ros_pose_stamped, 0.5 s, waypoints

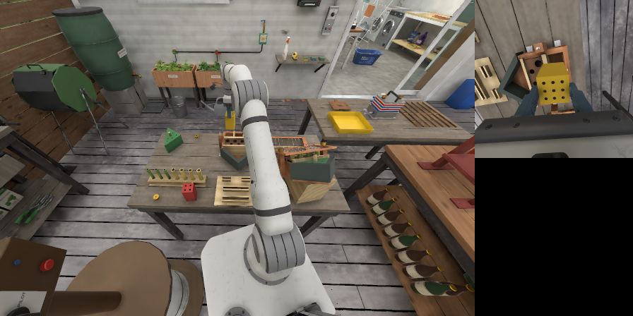R 759 -65 263, 0 0 -100, 91 -42 0, 51. Base. Head -17 50. Camera -2 127 789, 62 -19 -76, -29 -96 0
pose: {position: {x: 0.7592, y: -0.0649, z: 0.2633}, orientation: {x: -0.841, y: -0.540, z: 0.002, w: 0.000}}
gripper: {position: 0.0514}
base: {forward: 0.0000, left: 0.0000, turn_left: 0.000}
head: {pan: -0.299, tilt: 0.868}

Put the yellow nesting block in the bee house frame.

pose: {position: {x: 0.7520, y: -0.1159, z: 0.2093}, orientation: {x: -0.815, y: -0.579, z: 0.001, w: 0.002}}
gripper: {position: 0.0415}
base: {forward: 0.0001, left: 0.0000, turn_left: 0.000}
